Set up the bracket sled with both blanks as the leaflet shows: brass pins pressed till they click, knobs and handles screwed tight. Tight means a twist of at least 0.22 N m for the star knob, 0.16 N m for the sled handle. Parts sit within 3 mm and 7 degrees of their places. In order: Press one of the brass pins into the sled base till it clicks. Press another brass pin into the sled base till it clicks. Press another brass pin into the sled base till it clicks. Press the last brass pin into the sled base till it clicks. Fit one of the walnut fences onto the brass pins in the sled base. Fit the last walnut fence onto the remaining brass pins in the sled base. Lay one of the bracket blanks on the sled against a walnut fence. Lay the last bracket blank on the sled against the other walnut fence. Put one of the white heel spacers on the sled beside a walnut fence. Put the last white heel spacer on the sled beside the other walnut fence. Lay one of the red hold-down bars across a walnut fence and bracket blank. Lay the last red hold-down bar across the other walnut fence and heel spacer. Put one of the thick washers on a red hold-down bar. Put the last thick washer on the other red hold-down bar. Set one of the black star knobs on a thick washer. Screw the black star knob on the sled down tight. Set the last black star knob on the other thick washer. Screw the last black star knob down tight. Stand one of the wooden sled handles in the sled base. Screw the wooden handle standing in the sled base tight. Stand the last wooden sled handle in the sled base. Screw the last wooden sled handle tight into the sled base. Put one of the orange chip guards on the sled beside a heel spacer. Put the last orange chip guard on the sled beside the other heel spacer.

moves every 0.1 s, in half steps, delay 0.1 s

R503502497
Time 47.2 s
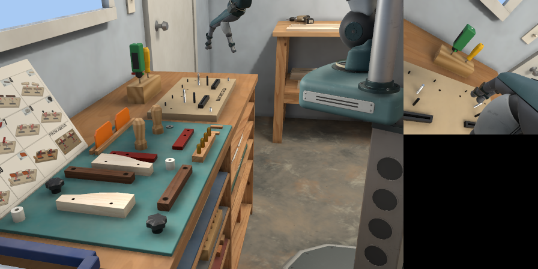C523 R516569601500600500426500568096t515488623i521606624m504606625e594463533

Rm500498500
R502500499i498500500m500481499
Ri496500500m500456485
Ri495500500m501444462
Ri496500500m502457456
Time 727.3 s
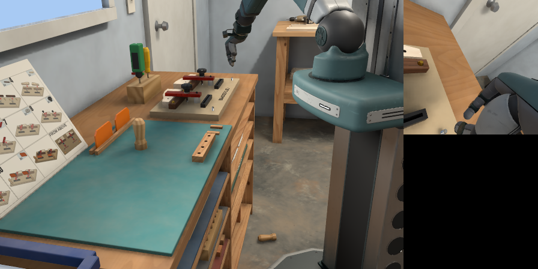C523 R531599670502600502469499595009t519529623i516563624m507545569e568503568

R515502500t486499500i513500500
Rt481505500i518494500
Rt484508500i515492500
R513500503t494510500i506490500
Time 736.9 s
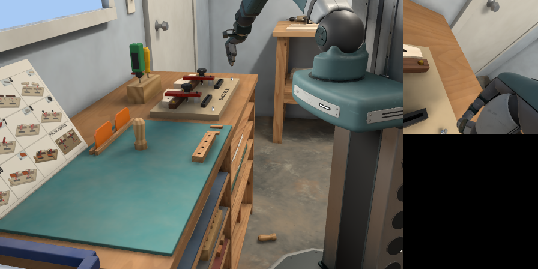C523 R531599670502600502469499595000t520540620i517552621m506545569e568503568

Rt493491501i504508501
Rt486499500i512500500
Rt482505500i518494500
Rt484508500i515493500
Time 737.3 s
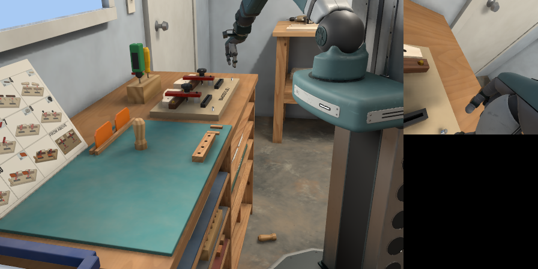C523 R531599670502600502469499595022t512521624i519570625m506545569e568503568

Rt494510500i506490499
Rt504514500i496487498
Rt512517498i491483495
Rt514510499i493488496
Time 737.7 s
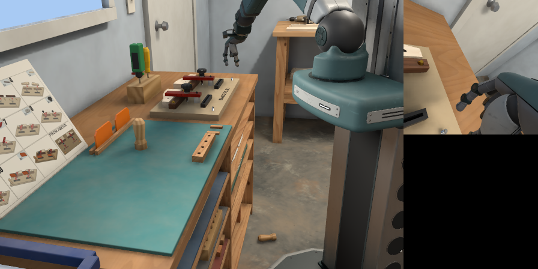C523 R531599670502600502469499595006t500531624i532559625m506545569e568503568

Ri495494497
Rt506500499
Rt504499499i498501500
Rt504500498i497501500
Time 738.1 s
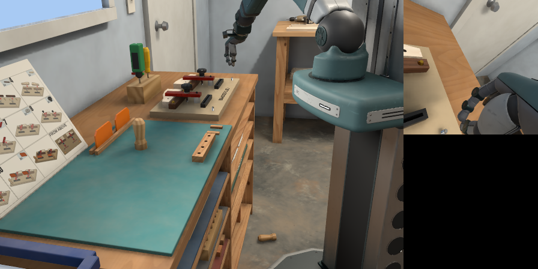C523 R531599670502600502469499595000t513541623i524548621m506545569e568503568

Rt505500498i496501500
Rt506501498i496501500
Rt506502498i496500500
Rt506503498
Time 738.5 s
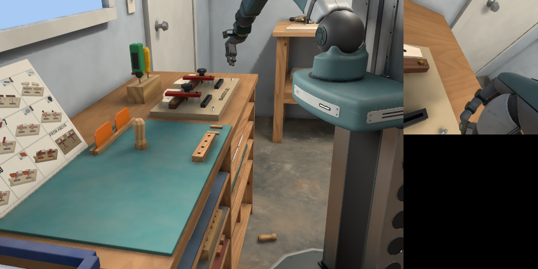C523 R531599670502600502469499595000t515540621i521550621m506545569e568503568

Rt501485503i496515504
Rt501482503i497518504
Rt499482503i497518503
Rt496490501i501509501
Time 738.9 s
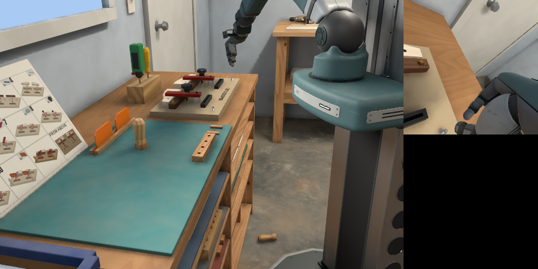C523 R531599670502600502469499595008t519530623i516562624m507545569e568503568

Rt489497500i510502500
Rt482503500i516496500
Rt482508500i517493500
Rt489510500i509492499
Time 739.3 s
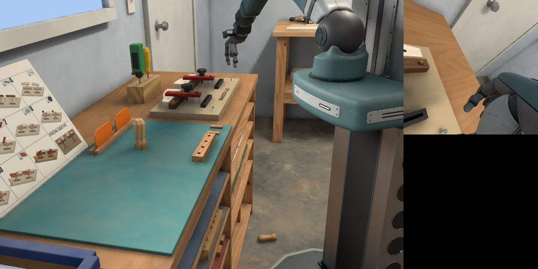C523 R531599670502600502469499595021t509521624i524569626m506545569e568503568

Rt501513500i500488498
Rt510516499i493484496
Rt513515498i491484495
Rt512506499i494491497
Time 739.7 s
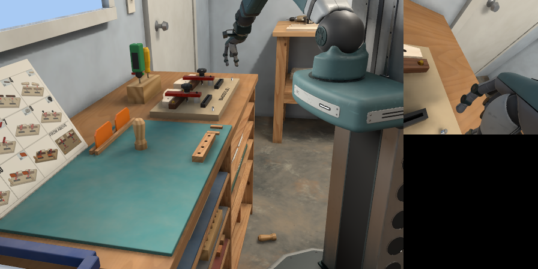C523 R531599670502600502469499595001t502535624i530556624m506545569e568503568

hold
Rt505498499i498501499
Rt504499498i497502499
Rt505500498i496502500
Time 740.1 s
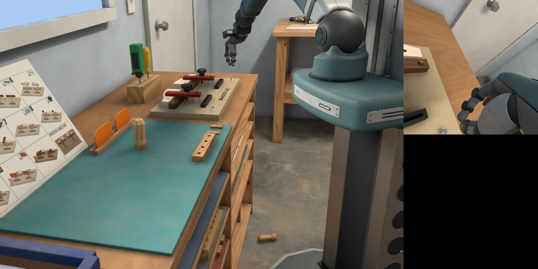C523 R531599670502600502469499595000t513541622i524547621m506545569e568503568

Rt506500498i496501500
Rt506501498i496501500
Rt507502498i497500500
hold
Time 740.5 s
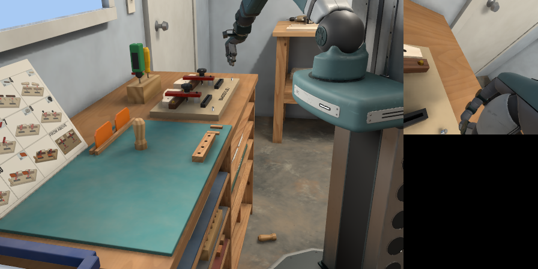C523 R531599670502600502469499595000t515540621i520550621m506545569e568503568

Rt501484503i497517504
Rt499480504i497519504
Rt497482503i498517503
Rt491491501i505507501
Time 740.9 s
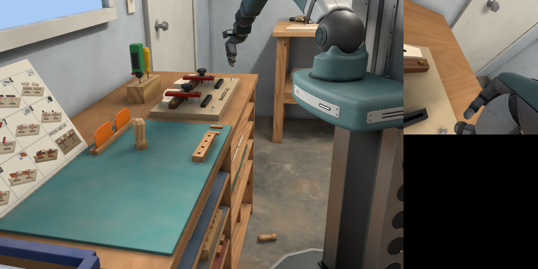C523 R531599670502600502469499595003t520534621i516559623m506545569e568503568

Rt485500500i514499500
Rt481506500i518494500
Rt486509500i513492500
Rt496511500i504490499
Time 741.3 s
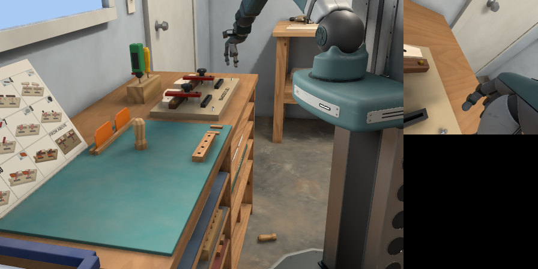C523 R531599670502600502469499595019t505522624i528568625m506545569e568503568

Rt507515499i495486497
Rt512516498i491483495
Rt513509499i493489496
Ri495495498
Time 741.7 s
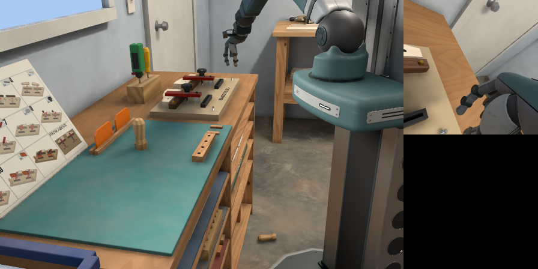C523 R531599670502600502469499595000t503535623i530556624m506545569e568503568

Rt505499499
Rt504499499i498501500
Rt504500498i497501499
Rt505501498i496501499
